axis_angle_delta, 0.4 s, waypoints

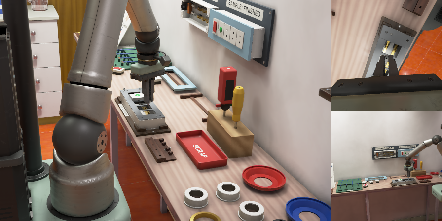R 311 404 88, 2 -5 -100, -89 -46 0, 8. Base. Camera -53 -848 619, 29 87 -40, 95 -31 3

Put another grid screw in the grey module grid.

position: -3.8 -4.3 -0.7; rotation: -0.86 -0.49 0.11 25.6; gripper: 0.0
base: 0.0 0.0 0.0
